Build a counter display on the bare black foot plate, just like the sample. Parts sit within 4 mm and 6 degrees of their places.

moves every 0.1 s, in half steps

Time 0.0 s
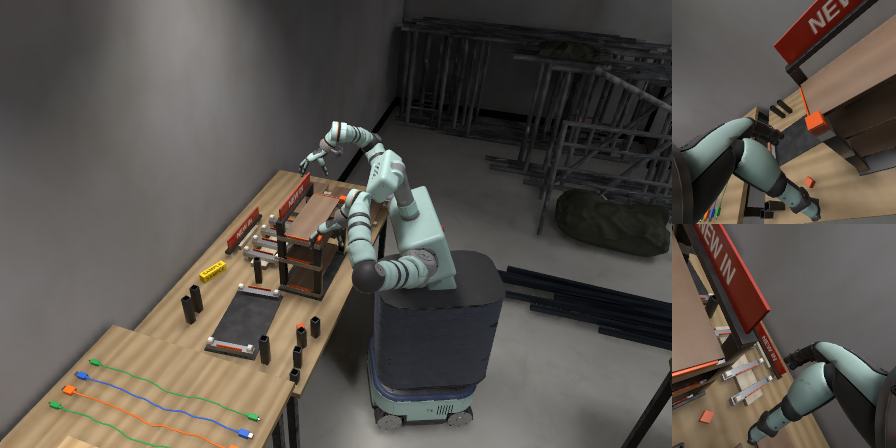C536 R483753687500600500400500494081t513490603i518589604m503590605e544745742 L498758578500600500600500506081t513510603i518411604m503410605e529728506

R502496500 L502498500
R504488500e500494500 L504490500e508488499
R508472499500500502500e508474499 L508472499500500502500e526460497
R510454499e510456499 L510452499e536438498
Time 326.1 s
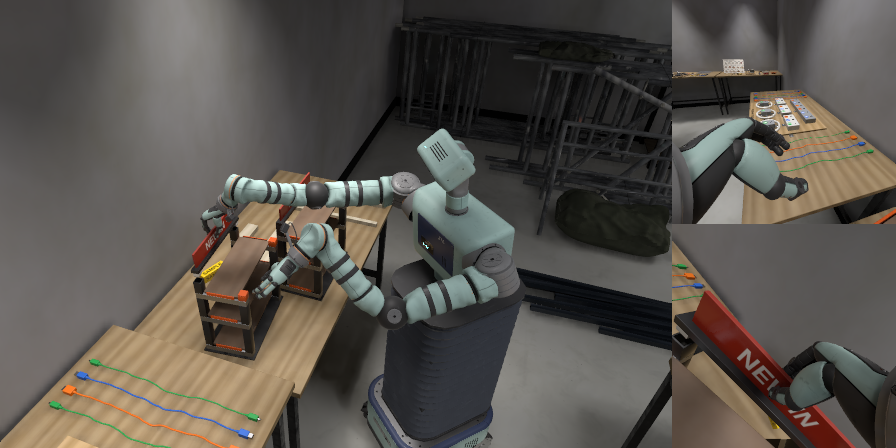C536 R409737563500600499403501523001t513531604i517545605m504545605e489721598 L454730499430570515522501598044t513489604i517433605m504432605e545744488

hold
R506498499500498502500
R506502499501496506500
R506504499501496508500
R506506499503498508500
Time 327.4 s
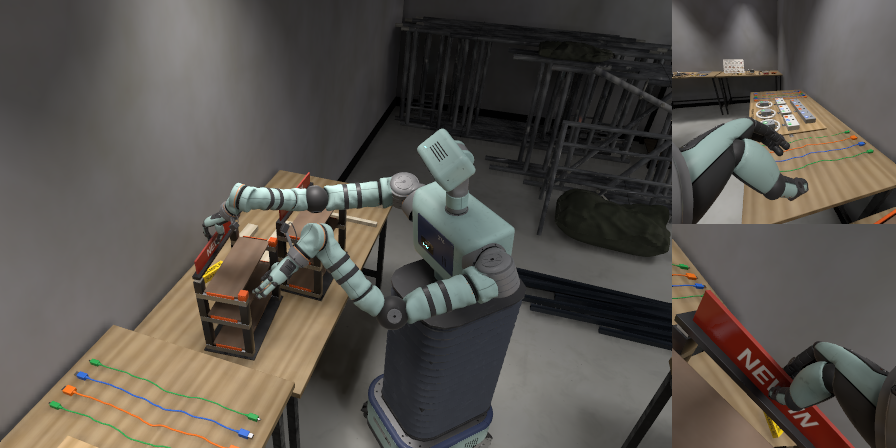C536 R409743563494600500402494520001t513531604i517545605m504545605e489728603 L454730499430570515522501598044t513489604i517433605m504432605e545744488

R506506499
R504506500
R504504500
hold
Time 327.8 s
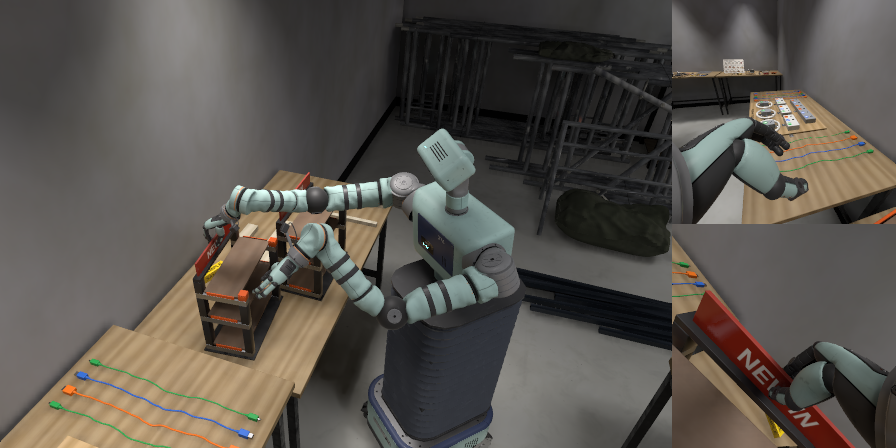C536 R409746563494600501402494520001t513531604i517545605m504545605e489729603 L454730499430570515522501598044t513489604i517433605m504432605e545744488

hold
Rt501511496i500493497m500497498
Rt500504499i500498499m500499499
Rt500499500i500501500m500501500
Rt500499500i500501500m500501500
Rt500498500i500501500m500502500
Rt500498500i500502500m500502500
Rt500494500i500507500m500507500
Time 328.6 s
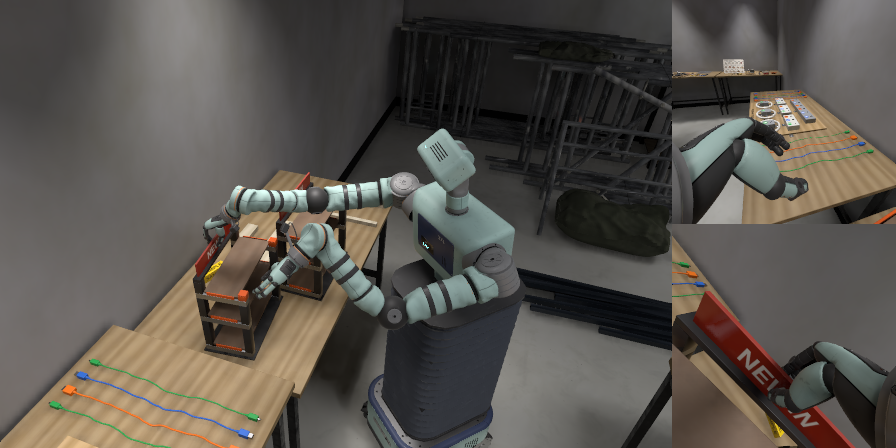C536 R409746563494600501402494520007t513528604i517548605m504548605e489729603 L455730499430570515522501598044t513489604i517433605m504432605e545744488

Rt500489500i500512500m500512500
Ri500512500m500511500
hold
hold
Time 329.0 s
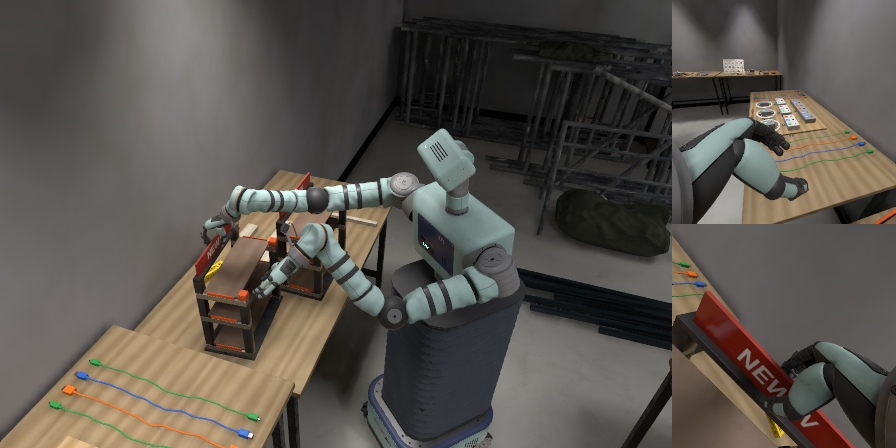C536 R409746563494600501402494520030t513518604i517561605m504560605e489729603 L455730499430570515522501598044t513489604i517433605m504432605e545744488

hold
R506494499t500498500i500502500m500502500
R508474495t500492500i500507500m500508500
R509454491t500489500i500510500m500511500
R513450487
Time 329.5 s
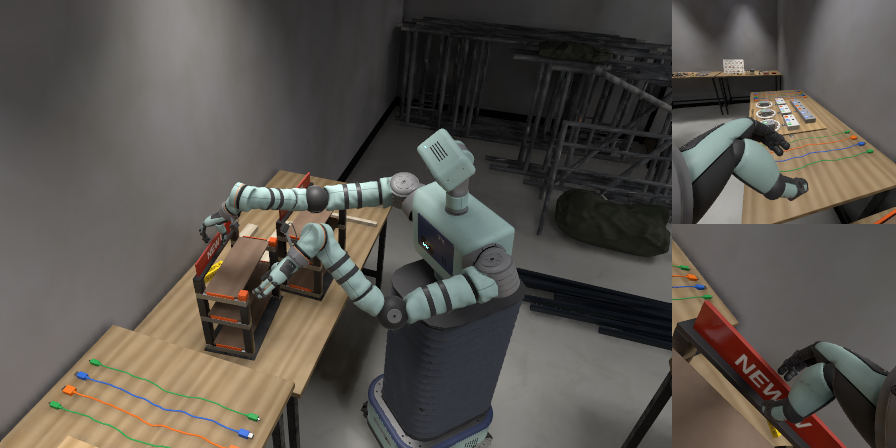C536 R409741562495600500402495520043t513512604i517567606m504567605e489726602 L454730499430570515522501598044t513489604i517433605m504432605e545744488

R516452480
R524450459
R536446434i500501500
R548444413
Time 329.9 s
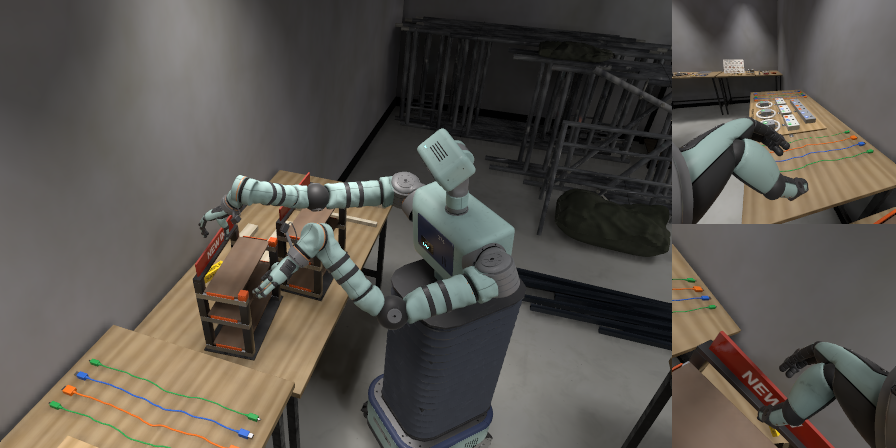C536 R413732556495600500402495520052t513507604i517571605m504572605e490720594 L455730499430570515522501598044t513489604i517433605m504432605e545744488

R553446402
R549454409
R541466428
R526480457
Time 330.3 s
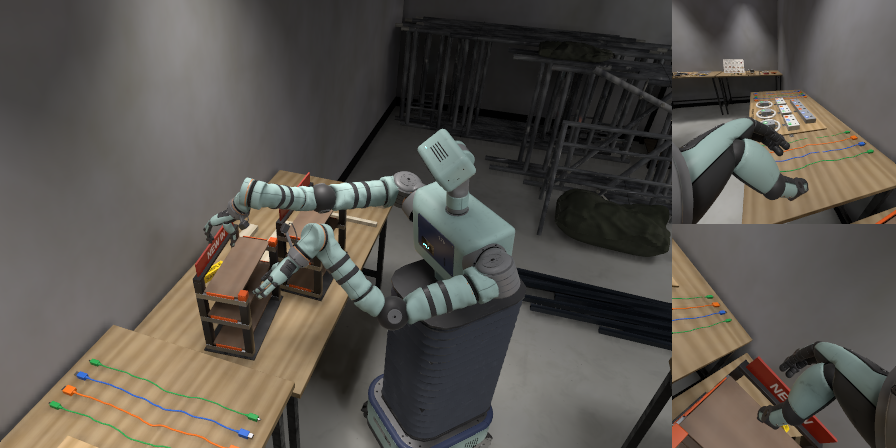C536 R422722536495600501402494520052t513507604i517572605m504572605e496711578 L455730499430570515522500598044t513489604i517433605m504432605e545744488

R515490484
R508496497
hold
hold
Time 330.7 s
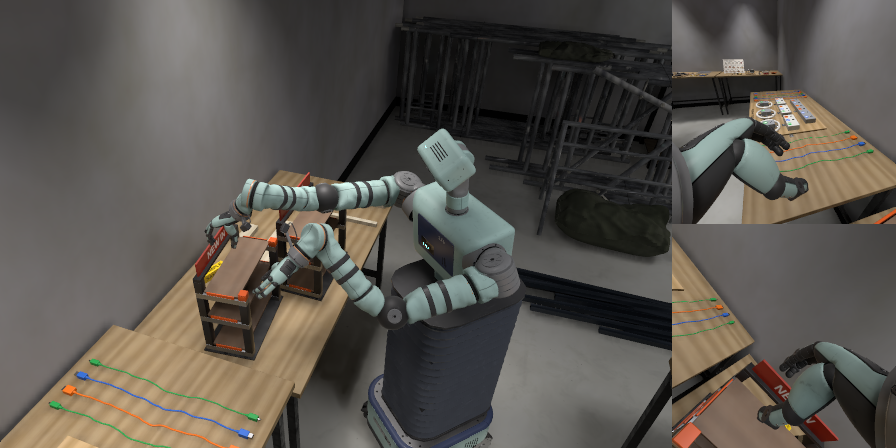C536 R424721532495600501402495520052t513507604i517572605m504572605e497709576 L455730499430570515522501598044t513489604i517433605m504432605e545744488

R506496501
hold
R506496501
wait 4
R504498504
hold
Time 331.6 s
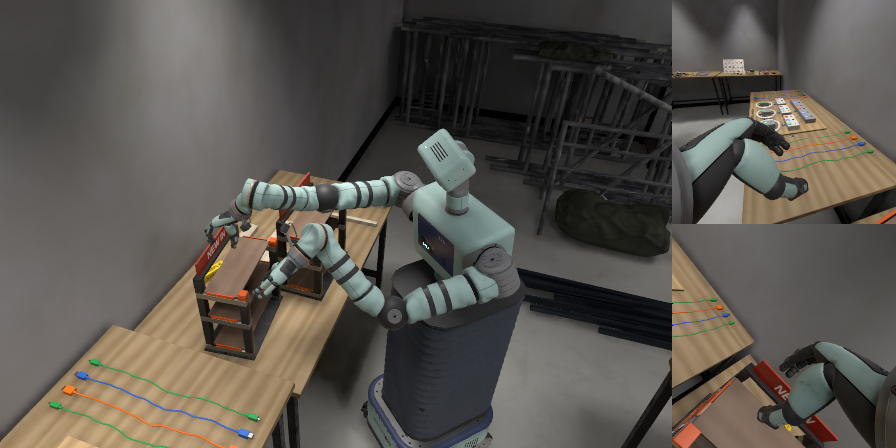C536 R424720532494600501402494520052t513507604i517572605m504572605e497709576 L455730499430570515522500598044t513489604i517433605m504432605e545744488

hold
hold
hold
hold
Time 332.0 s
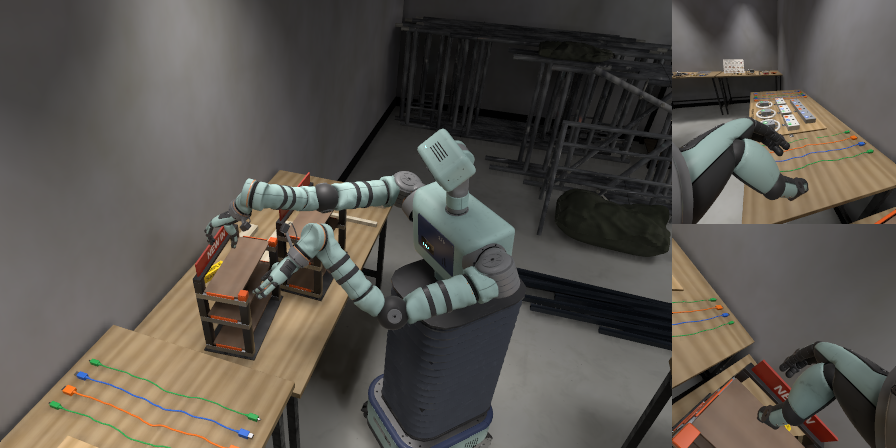C536 R424721532494600501402494520052t513507604i517572605m504572605e497709576 L455730499430570515522500598044t513489604i517433605m504432605e545744488

hold
hold
hold
hold
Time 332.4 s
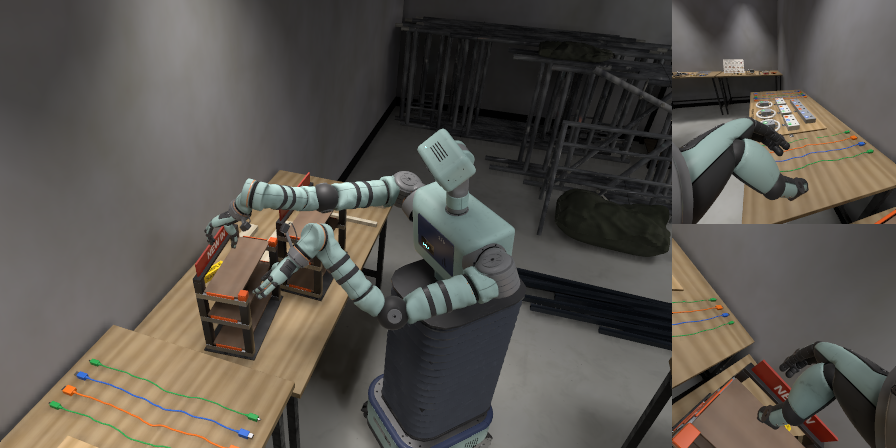C536 R424721532494600501402494520052t513507604i517572605m504572605e497709576 L455730499430570515522500598044t513489604i517433605m504432605e545744488

done
